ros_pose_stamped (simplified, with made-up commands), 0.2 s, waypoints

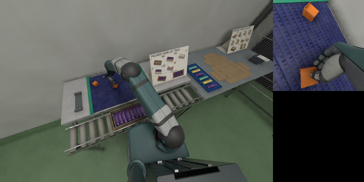R 608 323 891, -34 -27 -90, 74 52 -43, 18, tips 15 30 125, 21 63 125, 4 63 125. Base. Head -7 56. Camera 11 164 1607, 56 -7 -83, -12 -99 0
pose: {position: {x: 0.6083, y: 0.3226, z: 0.8912}, orientation: {x: -0.446, y: -0.868, z: 0.201, w: 0.090}}
gripper: {position: 0.0183}
thumb: {thumb_x: 0.0148, thumb_y: 0.0298, thumb_z: 0.1247}
index: {index_x: 0.0212, index_y: 0.0630, index_z: 0.1255}
middle: {middle_x: 0.0043, middle_y: 0.0631, middle_z: 0.1254}
base: {forward: 0.0000, left: 0.0000, turn_left: 0.000}
head: {pan: -0.121, tilt: 0.976}

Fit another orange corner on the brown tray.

pose: {position: {x: 0.6083, y: 0.3226, z: 0.8911}, orientation: {x: -0.446, y: -0.868, z: 0.200, w: 0.090}}
gripper: {position: 0.0084}
thumb: {thumb_x: 0.0148, thumb_y: 0.0358, thumb_z: 0.1247}
index: {index_x: 0.0212, index_y: 0.0580, index_z: 0.1255}
middle: {middle_x: 0.0043, middle_y: 0.0581, middle_z: 0.1254}
